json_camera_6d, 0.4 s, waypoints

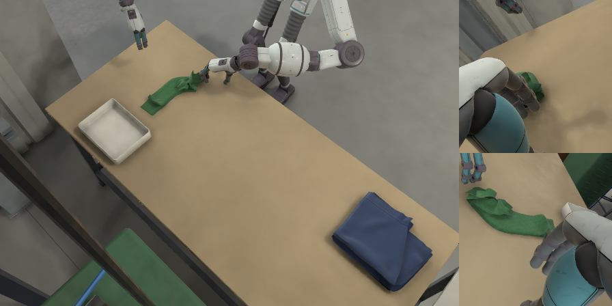R -407 -525 2063, 2 48 88, 28 84 -47, 50, tips 21 23 153, 30 93 154, 6 93 154. L -61 -342 2069, -15 46 87, 98 20 6, 65, tips 21 -15 153, 30 -101 155, 6 -101 154. Base. Camera 1677, -2 -48 -88
{"right": {"position": [-0.407, -0.525, 2.063], "rotation": [0.959, -0.257, 0.122, 0.284, 0.838, -0.467], "gripper": 0.050, "thumb": [0.021, 0.023, 0.153], "index": [0.030, 0.093, 0.154], "middle": [0.006, 0.093, 0.154]}, "left": {"position": [-0.061, -0.342, 2.069], "rotation": [0.148, -0.864, 0.481, 0.978, 0.201, 0.059], "gripper": 0.065, "thumb": [0.021, -0.015, 0.153], "index": [0.030, -0.101, 0.155], "middle": [0.006, -0.101, 0.154]}, "base": [0.000, 0.000, 0.000]}

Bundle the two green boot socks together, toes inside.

{"right": {"position": [-0.407, -0.525, 2.063], "rotation": [0.961, -0.254, 0.109, 0.275, 0.840, -0.468], "gripper": 0.050, "thumb": [0.022, 0.023, 0.153], "index": [0.030, 0.094, 0.154], "middle": [0.005, 0.094, 0.154]}, "left": {"position": [-0.072, -0.342, 2.070], "rotation": [0.145, -0.863, 0.484, 0.979, 0.197, 0.057], "gripper": 0.066, "thumb": [0.021, -0.015, 0.153], "index": [0.029, -0.101, 0.155], "middle": [0.006, -0.101, 0.155]}, "base": [0.000, 0.000, 0.000]}
